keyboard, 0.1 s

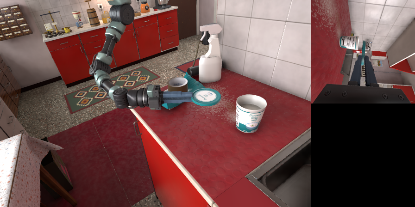R 65 351 519, 99 0 -17, 0 -100 0, 9. Camera 492, -8 57 82, 99 14 0

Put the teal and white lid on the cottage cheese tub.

> d22 f1 s2 x2
